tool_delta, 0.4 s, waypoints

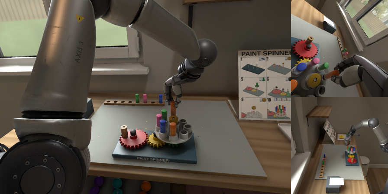R 77 273 521, 0 100 0, -51 0 86, 12, tips 13 26 105, 20 51 105, 6 50 105, -8 35 49. Base. Camera 435, -3 43 90, 100 6 0

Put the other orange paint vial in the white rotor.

R499499509498500500488t500506498i499497499m500497499r500500500
